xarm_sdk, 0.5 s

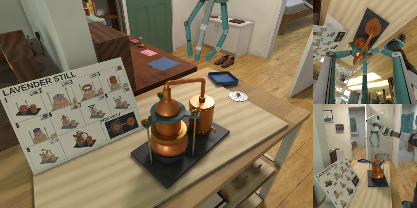R 482 -122 1102, 0 32 -95, -100 0 0, 46, tips 0 -29 200, 25 14 200, -25 14 200. Base. Camera 145 323 1329, 63 -51 -58, -66 -74 -7
arm.set_servo_cartesian([482.3, -122.0, 1102.1, 179.9, 18.6, -90.2])
arm.set_gripper_position(222)
arm.move_thumb(0.0, -29.3, 199.6)
arm.move_index(25.5, 14.4, 199.5)
arm.move_middle(-25.3, 14.4, 199.5)
base.move(0.0, 0.0, 0.0)

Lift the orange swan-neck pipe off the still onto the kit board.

arm.set_servo_cartesian([482.4, -118.9, 1102.4, 179.9, 18.5, -90.2])
arm.set_gripper_position(225)
arm.move_thumb(0.0, -29.0, 199.6)
arm.move_index(25.8, 14.5, 199.6)
arm.move_middle(-25.6, 14.3, 199.6)
base.move(0.0, 1.3, 0.0)
